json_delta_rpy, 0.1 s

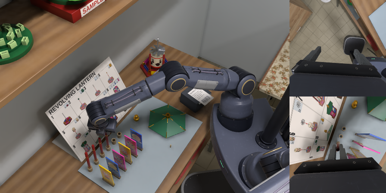R 643 -147 154, -9 -26 -96, -95 30 0, 10. L 373 428 374, 0 0 -100, 0 -100 0, 110. Base. Camera 603 616 1257, -11 -64 -76, -99 15 1

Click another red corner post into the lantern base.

{"right": {"position": {"x": -0.2, "y": -0.2, "z": 12.4}, "grip": 0.00}}
